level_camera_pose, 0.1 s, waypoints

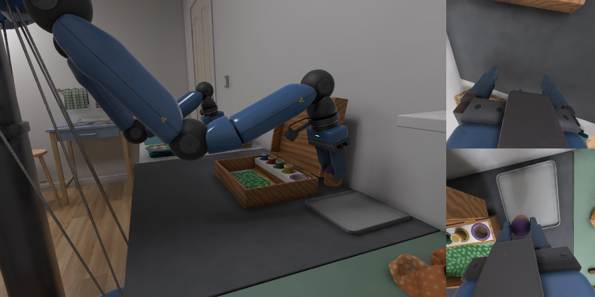R 278 220 616, 27 96 8, 30 0 -95, 40. L -25 227 1074, 23 97 7, -93 24 -29, 94. Base. Camera 332, -1 24 97, 100 4 0
R569555404527596508530500405040 L494557519523597507407524471094 B500500500

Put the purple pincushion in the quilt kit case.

R563554415526596508530500405038
